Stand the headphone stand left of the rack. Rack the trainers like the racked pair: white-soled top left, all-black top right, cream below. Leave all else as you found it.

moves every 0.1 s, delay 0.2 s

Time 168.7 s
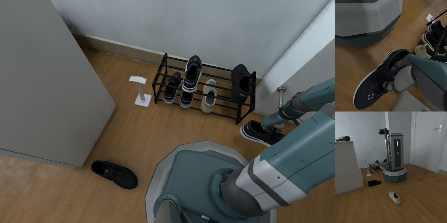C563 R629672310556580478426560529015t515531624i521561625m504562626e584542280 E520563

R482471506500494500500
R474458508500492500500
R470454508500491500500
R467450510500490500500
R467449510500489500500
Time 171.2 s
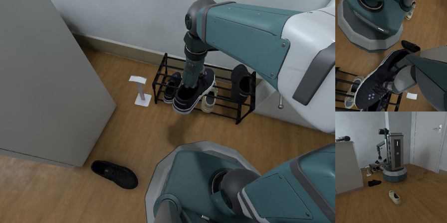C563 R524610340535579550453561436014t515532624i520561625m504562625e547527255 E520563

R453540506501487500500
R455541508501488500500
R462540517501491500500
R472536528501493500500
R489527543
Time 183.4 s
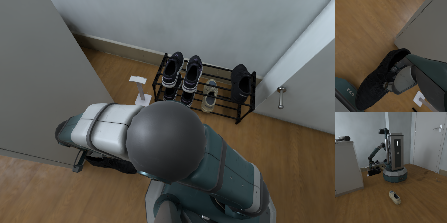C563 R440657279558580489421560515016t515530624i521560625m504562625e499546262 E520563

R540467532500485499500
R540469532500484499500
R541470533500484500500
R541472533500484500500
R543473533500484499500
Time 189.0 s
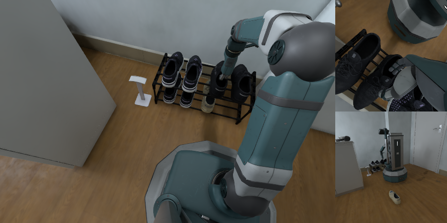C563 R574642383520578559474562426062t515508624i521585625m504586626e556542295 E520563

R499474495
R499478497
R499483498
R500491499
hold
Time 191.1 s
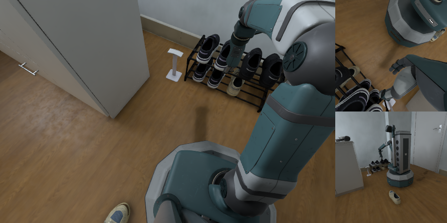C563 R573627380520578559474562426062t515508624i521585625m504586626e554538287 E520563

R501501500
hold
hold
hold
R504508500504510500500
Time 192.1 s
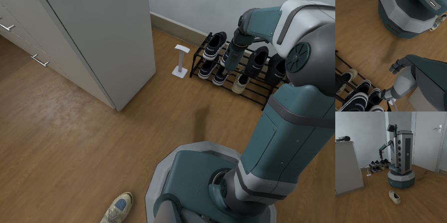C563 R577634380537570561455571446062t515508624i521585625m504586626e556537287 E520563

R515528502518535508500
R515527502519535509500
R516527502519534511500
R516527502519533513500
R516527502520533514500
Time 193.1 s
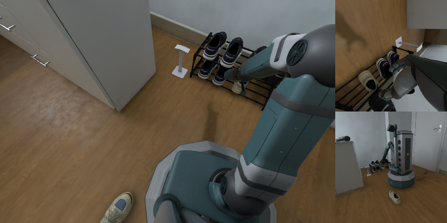C563 R596661381571564530437536569062t515508624i521585625m504586626e565545298 E520563

R518527501524526521500
R519526500525524521500
R520526500526523521500
R520526499527521521500
R519526499527519521500
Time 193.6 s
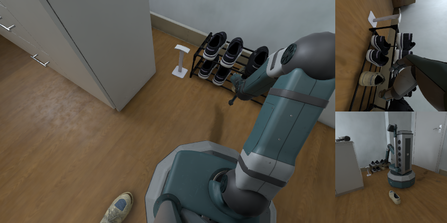C563 R605675381558576529474483595062t515508624i521585625m504586626e574558308 E520563

R518524499525516520500
R516522499523513518500
R515520499521510515500
R513518498519508513500
R511515498516506512500
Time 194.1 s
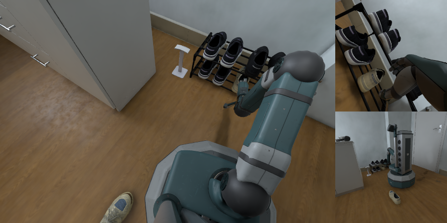C563 R613687381543578547512444582062t515508624i521585625m504586626e583575316 E520563

R509512499513505510500
R507509499510503507500
R504505499506502503500
hold
R500500500500500500500
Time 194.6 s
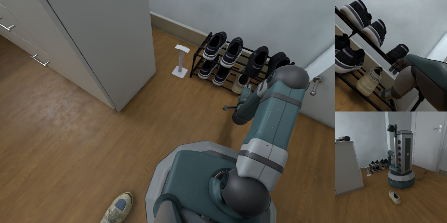C563 R618694381534570563533429562062t515508624i521585625m504586626e589590319 E520563

hold
R500501502
R497507510500499500500
R494513520500497500500
R495515526500497500500
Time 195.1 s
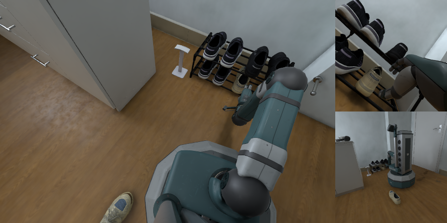C563 R618696383533569564534428561062t515508624i521585625m504586626e589592320 E520563

R498513528500497500500
R505509527
R511506527499500501500
R513510523497500502500
R511514518493501504500
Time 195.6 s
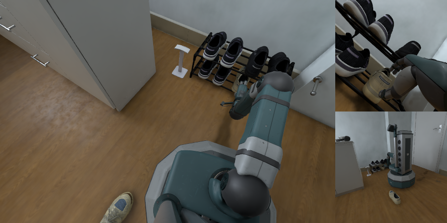C563 R619702397530570565532428562062t515508624i521585625m504586626e587600323 E520563

R507513511489501506500
R504506506486501508500
R502501503485501509500
R502499503485501509500
R502498502486501508500
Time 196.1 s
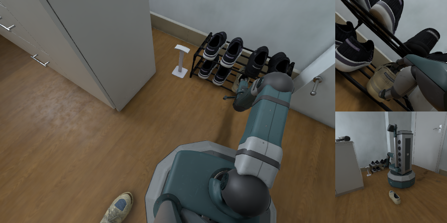C563 R622707402523582552539443573062t515508624i521585625m504586626e587600322 E520563

R501498502488501507500
R501499502490500505500
R501500502492500504500
hold
hold
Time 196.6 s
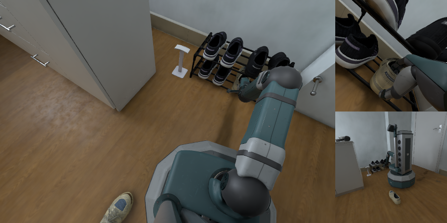C563 R622707403513594533545465582062t515508624i521585625m504586626e586592321 E520563

hold
Rt500505500i500495500m500495499
hold
Rt500505500i500495500m500495500
Rt500504500i500495500m500495500
Rt500504500i500495500m500495500
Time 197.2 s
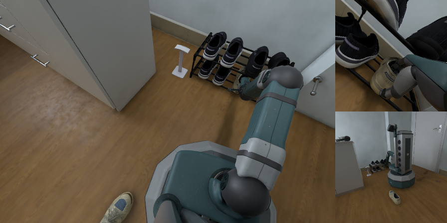C563 R622707403512594531545467583053t515512624i521580625m504581625e586591321 E520563

Rt500504500i500495500m500495500
Rt500504500i500495500m500495500
Rt500504500i500495500m500495500
Rt500504500i500495500m500495500
Rt500504500i500495500m500495500
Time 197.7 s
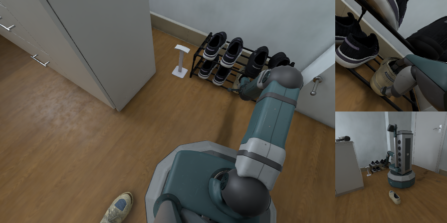C563 R622707403512594531545467583039t515518624i521573625m504573625e586591321 E520563

Rt500504500i500495500m500495500
Rt500504500i500495500m500495500
Rt500505500i500495500m500495500
Rt500505500i500501500m500495500
Rt500505500i500501500m500495500
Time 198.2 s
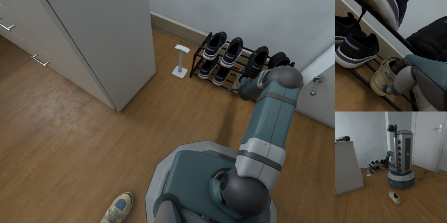C563 R622707403512594531545467583026t515524624i521566626m504565625e586591321 E520563

Rt500505500m500495500
Rt500505500m501500500
Rt500505500m500501500
Rt499505500
Rt499505500
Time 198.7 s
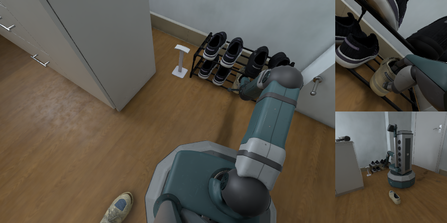C563 R622707403512594531545467583018t516532625i521567626m504562626e586591321 E520563

Rt500505500
Rt500505500
Rt500505500
Rt500505500
Rt500503498i500497499m500498499
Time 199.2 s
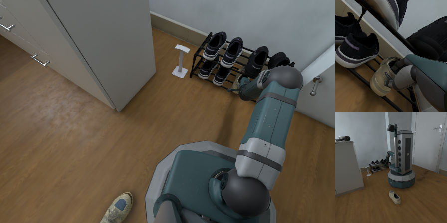C563 R622707403512594531545467583012t515538625i521567626m504563626e586591321 E520563

Rt501508496i500493498m500496498
hold
Rt501509497i500494499m500496499
R498498497502500498500t501511497i500494499m501496499
R496497493507498494500t501512496
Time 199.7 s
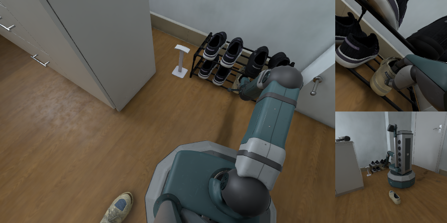C563 R622707403512594531546467583007t515540624i521564625m504562625e586591321 E520563

R491494486509498492500i500493498m500495498
R487490479508498493500
R490486475505499495500i499491497
R500487474501501498500t501513495i499489497m500493497
R512491475500504500500t502515494i499487496m501491496
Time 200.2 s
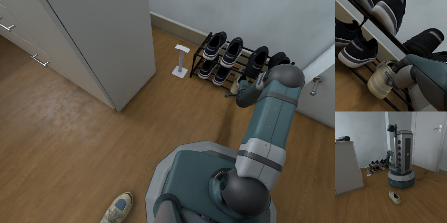C563 R618703395520589541539454580008t515541624i521566625m504563626e586587320 E520563

R522495478500506500500t503516494i500487496m501490495
R527498480500506500500m500489495
R529498481501506499500t504515494
R529499481501506499500
R529500481501506499500
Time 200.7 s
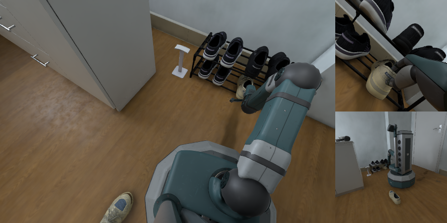C563 R628701383523589538546455576007t513542623i521565625m504564626e591583315 E520563

R528502488501506499500
R526506500502504499500
R522509510501502500500
R517510515498501501500
R513508516496500503500t505515494i499489497m501490495
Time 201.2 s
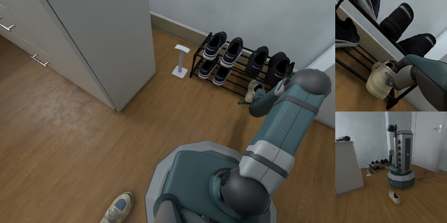C563 R641703379526589537552455572007t514542623i521565625m504563626e597585313 E520563

R509507514494500504500
R506504510495500504500
hold
hold
Rt503516494i500493498
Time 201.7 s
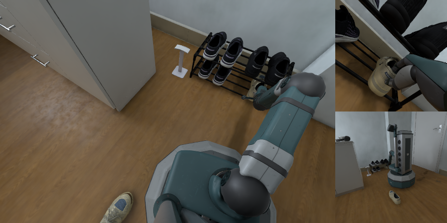C563 R646707386521593529555464576005t515541624i520562625m504561625e598590313 E520563

hold
Rt502508497i500496499m500496498
Rt500499500i500499500m500499500
Rt500498500i500502500m500502500
Rt500496500i500504500m500504500
Rt500486500i500511500m500511500
Rt500470500i500523501m500521500
Rt500473500i500525499m500520499
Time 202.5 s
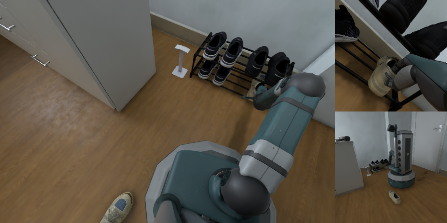C563 R646707386521593529555464575013t515537624i520566625m504565625e598590313 E520563

Ri501513500m500513500
Ri501501500m500504500
Rt500498500
hold
hold
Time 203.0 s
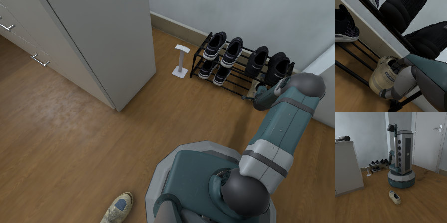C563 R646707386521593529555464575063t515509624i521588625m504586625e598590313 E520563

R500500500502500498500
R498500499507500495500
R497500498512500492500
R497500498514500490500
R498499498514500490500
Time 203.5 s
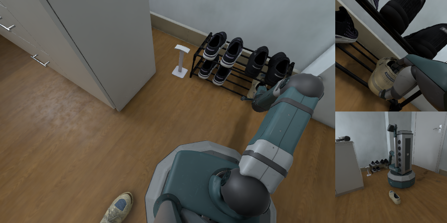C563 R646707386527589537552454572062t515508624i521586626m504586625e598593314 E520563

R498497497514500490500
R497493495512500491500
R495488493510500493500
R494487491507500495500
R493490489504500497500
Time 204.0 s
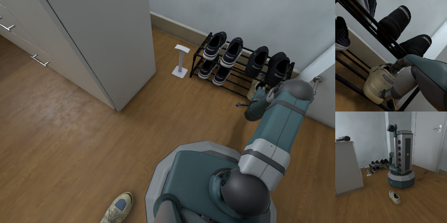C563 R645704385539574554544433560062t515508624i521586626m504586625e599600315 E520563

R489495483502500498500
R485497477
R479495471498500502500
R473490466495500506500
R462488470494499512500
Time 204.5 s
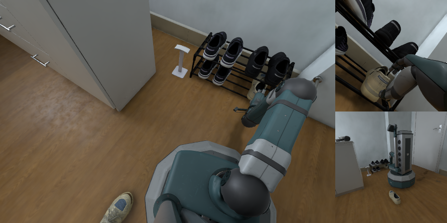C563 R638700374541571557542429557062t515508624i521586626m504586625e599595314 E520563

R450490481497498519500
R440492492499497524500
R436495498500497526500
R435496501500497526500
R434497501499497526500
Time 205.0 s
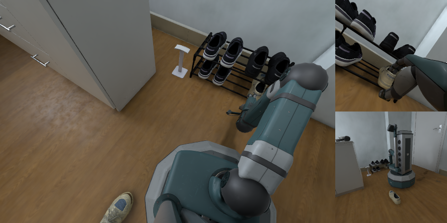C563 R611695365514582555559449562062t515508624i521586626m504586625e589579315 E520563

R434496499497498526500
R434496496496499526500
R434496495495500525500
R434496494494500524500
R434496493492501524500
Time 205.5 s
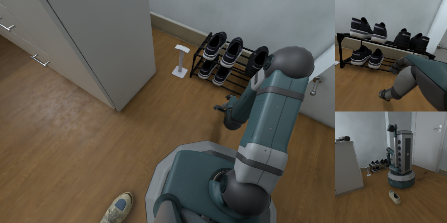C563 R580694364478582552573479564062t515508624i521586626m504586625e575571317 E520563

R434496490490501523500
R434496488489502522500
R435496486487502520500
R435497485486503518500
R435496483485503517500
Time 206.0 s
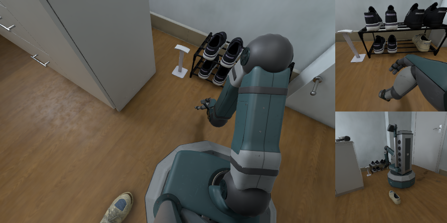C563 R546691358447574541576520562062t515508624i521586626m504586625e555562315 E520563

R434496481484504515500
R434496479483504513500
R435496477483505511500
R435495476482505508500
R435495474482506506500
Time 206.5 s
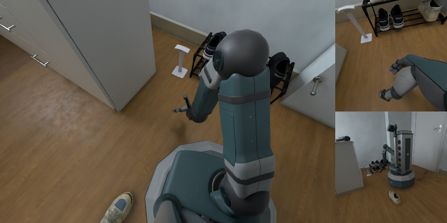C563 R513689348430567526570555546062t515508624i521586626m504586625e535554307 E520563

R435495472482506503500
R437495470483507501500
R438494470485507499500
R442495471487507497500
R446495472488506496500
